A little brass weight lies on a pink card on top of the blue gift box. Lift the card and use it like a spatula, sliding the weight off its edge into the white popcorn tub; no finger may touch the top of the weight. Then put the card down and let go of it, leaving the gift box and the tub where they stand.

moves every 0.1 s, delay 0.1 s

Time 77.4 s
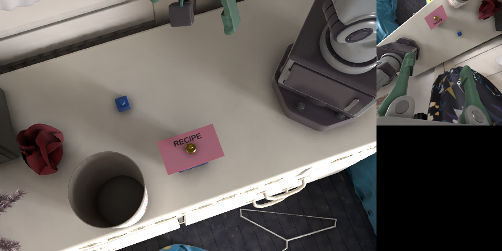C574 R505635333500600501410500543100

hold
R504509494502501502500
R509523486506503505500
R513534480508504507500
R516539476510505509490
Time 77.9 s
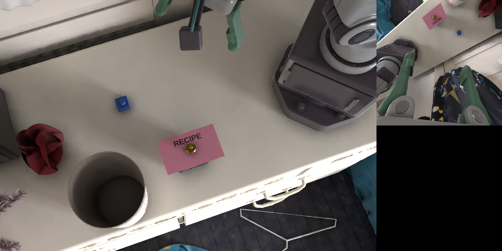C574 R507642329495600507411493546100

R517541475511506510500
R516542475511506510489
R516542476511506510500
R516542477511506510489
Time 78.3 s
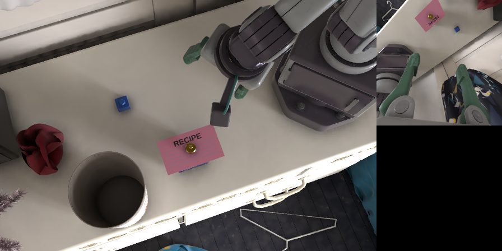C574 R515661318481595525418471549080

R516541478511507510500
R515541479511507511489
R514539480512507511500
R513537482512507511489
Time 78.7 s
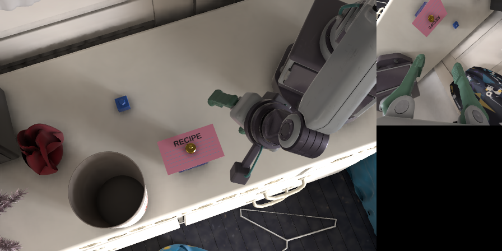C574 R522681307467582547431445548060

R511536484512507511500
R510534486512507511500
R509532487512507511500
R508530488511507511500
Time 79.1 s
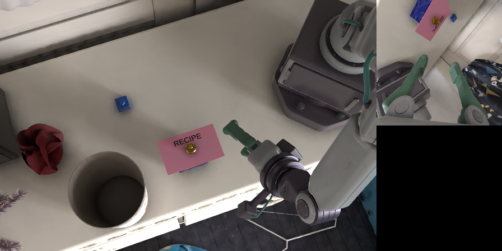C574 R527696300460564565448425542050

R507529490512507511500
R507527492512507511500
R506525493512506511500
R504523494512506511500
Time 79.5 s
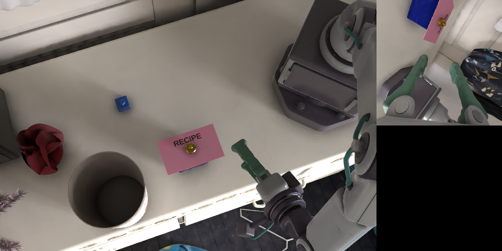C574 R529707297457546578464412532050

R503522496512506511500
R502520498513506511500
R501518500513506511500
R500516501512507511500
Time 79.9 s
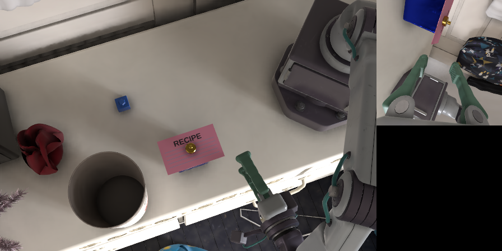C574 R531716295459522589484403516050

R499513502511506510500
R499511503510505508500
R499507502506503506500
R499503501
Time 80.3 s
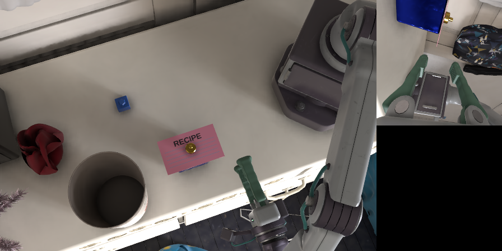C574 R530722296466501594499400501050

R499501500501500500500
R500500500
hold
hold
R499500501
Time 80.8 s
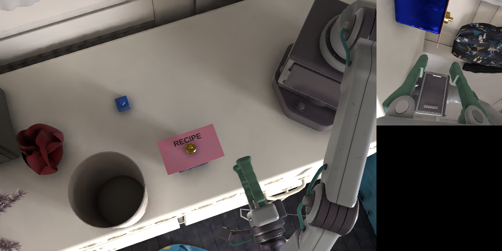C574 R530722296466500594500400500050

R493502505
R486504509
R481505515
R478505520
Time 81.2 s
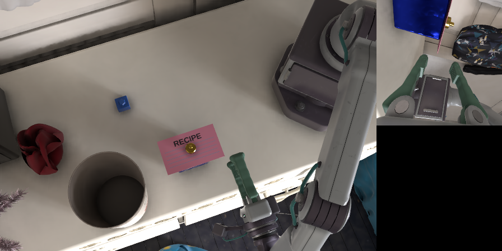C574 R525723300466500594500400500050

R480504521
R484503519
R489501514
R494500510
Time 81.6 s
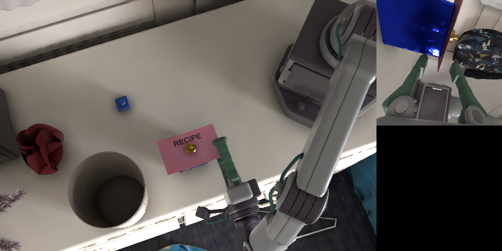C574 R517725308466500594500400500050

R497500505
hold
hold
R500500500500500500460
R500500500500500500460
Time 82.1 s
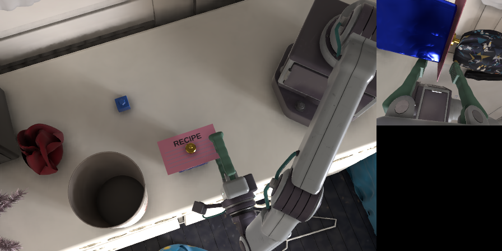C574 R517725309466500594500400500050

R500500500500500500460
R501500500500500500463
hold
hold
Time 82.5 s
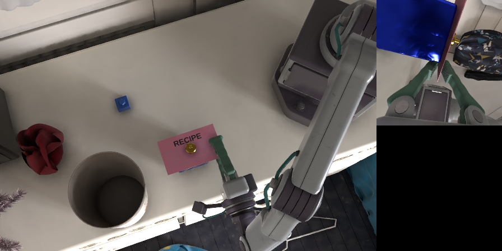C574 R517725309466500594500400500001

hold
hold
R500490500
R500478500
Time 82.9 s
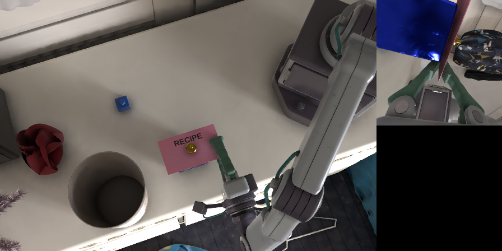C574 R517723310466500594499400500001

R499465500500499500500
R497456500500497500500
R491452495501496500500
R484455488501496499500
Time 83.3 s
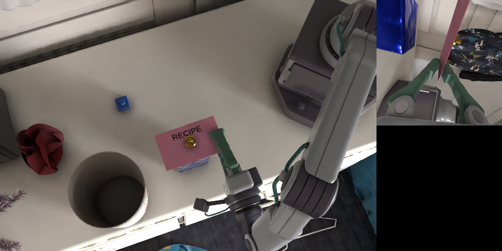C574 R515705309462501593499400500001

R477468480501496499500
R473482475501496500500
R477494478501497500500
R483500484501498500500
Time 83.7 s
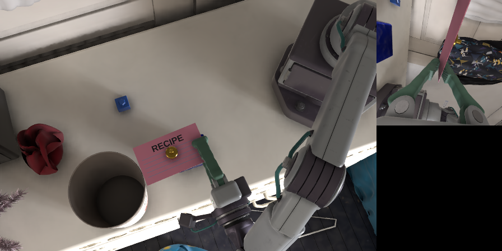C574 R505696299458501591497400500001

R491501492
hold
R500501500500499500500
hold
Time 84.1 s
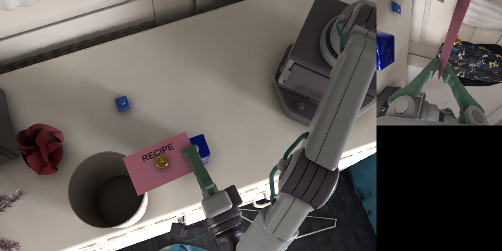C574 R503696297457500590498400499001

R500499499
R500497500502500496500
R500494501504500492500
R499490501506500488500
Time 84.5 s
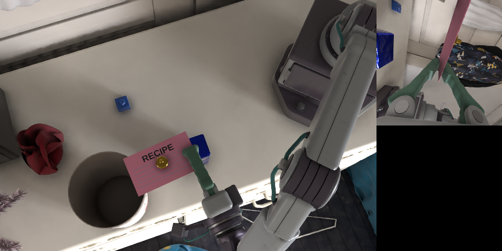C574 R503695297457500590491400496001

R498487499507500485500
R496485498507500484500
R495486498507500485500
R495488498507500487500
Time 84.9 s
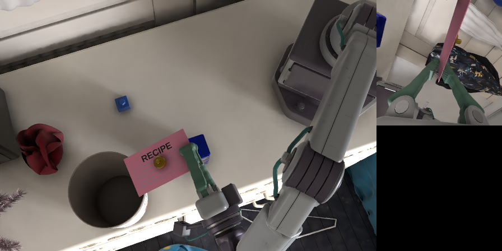C574 R501689297457500590469406486001

R496490498506500488500
R496492498504500491500
R497494499503499494500
R498495499503499496500
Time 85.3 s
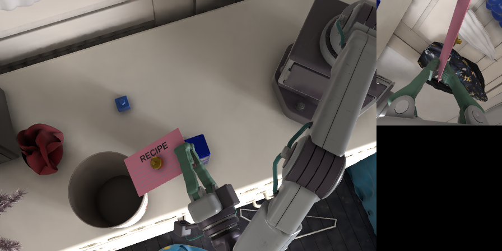C574 R500685296457500590456412480001

R498496499502500497500
R499497499501500497500
R499498500501500497500
R499498499501500498500
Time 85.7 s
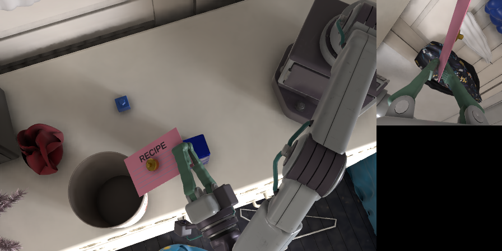C574 R499684296456500590452416477001

R498497499501500498500
R499498500501500498500
R499498500
R499498499501500499500
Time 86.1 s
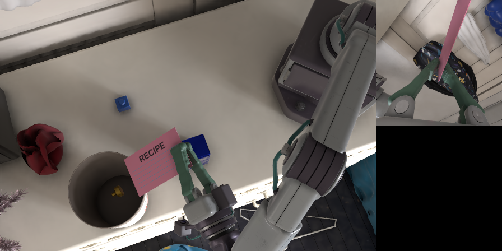C574 R499683296457500590449417476001

hold
R500500500500500499500
hold
hold
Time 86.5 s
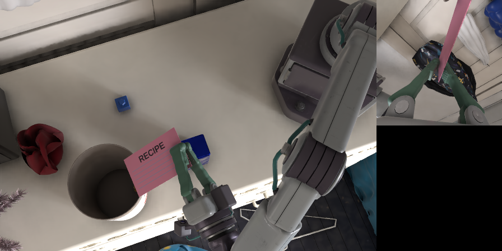C574 R498682295457500590448418475001

hold
hold
hold
hold
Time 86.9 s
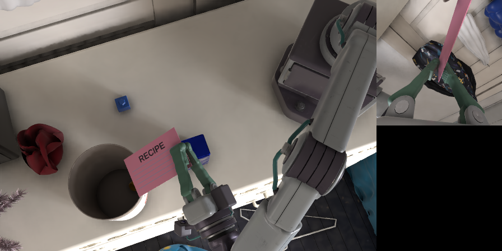C574 R498682295457500590448418475001

hold
R510500508499501504500
R520502517497502509500
R525507521495502513500
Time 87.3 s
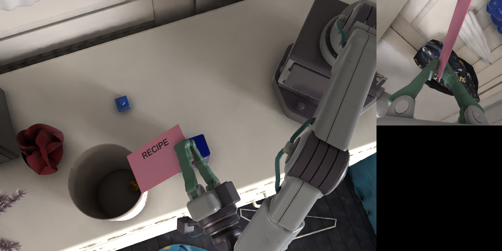C574 R503683299457499590453415477001

R527514521494503516500
R525522518493504517500
R520530514493504516500
R516537511493504516500
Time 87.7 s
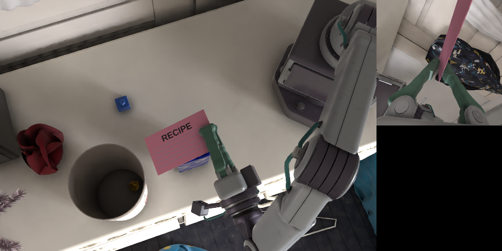C574 R512690306461498592472405486001

R512542508494503516500
R508546504494503515500
R505547502494503513500
R502543501496501507500
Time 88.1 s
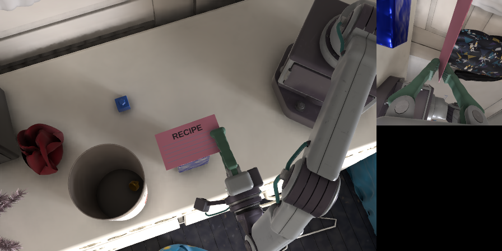C574 R517709309466498594495400496001

R501535501
R501526500
R500517500
R500508500500500500500
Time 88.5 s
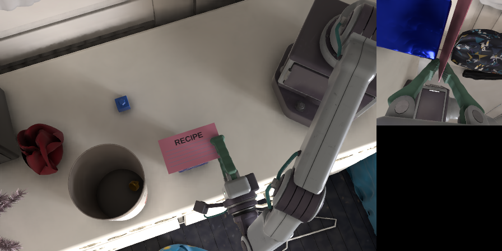C574 R517723310466498594499400498001

hold
hold
hold
R500500500500500500540
R500500500500500500540
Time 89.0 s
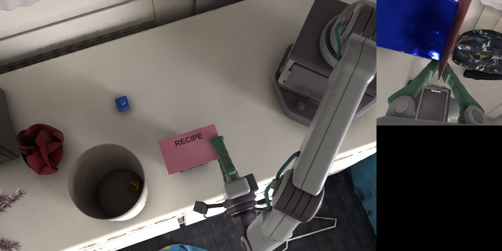C574 R517725309466498594499400498001

R500500500500500500540
R500500500500500500532
hold
hold
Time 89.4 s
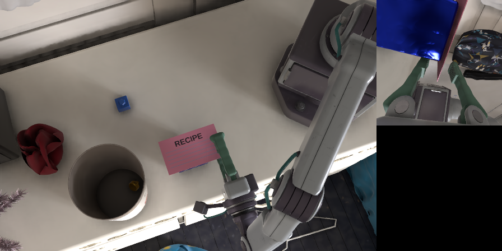C574 R517725309466498594499400498050

hold
hold
R504500496
R513499488
R522496480498500499500
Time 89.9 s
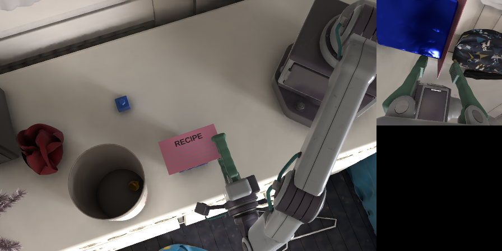C574 R519725308466498594499400498050

R529492475495500498500
R531486475492500498500
R528480480490501497500
R521479487490501496500
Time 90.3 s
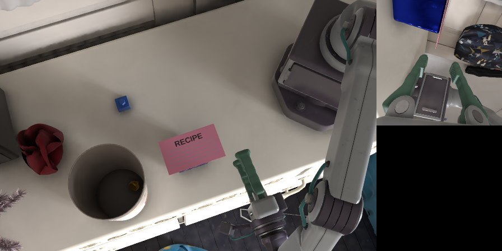C574 R531720298466508594496400507050

R514482492492500497500
R507488497496500499500
hold
R501499500500501500500
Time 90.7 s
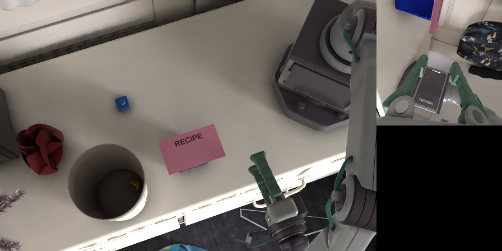C574 R537713295466518592492402517050

hold
hold
hold
hold
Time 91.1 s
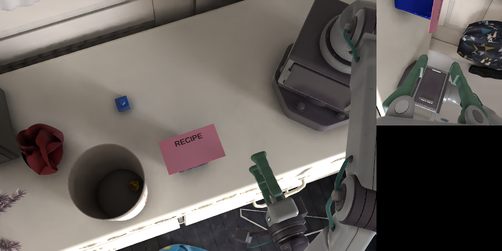C574 R537713295467518593492402517050

hold
hold
hold
hold
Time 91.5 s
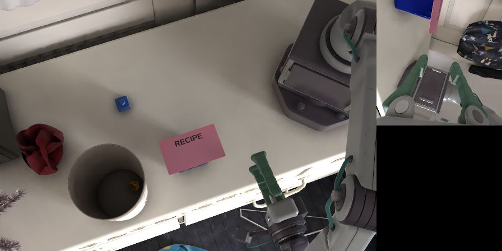C574 R537713295467518593493402517050

done
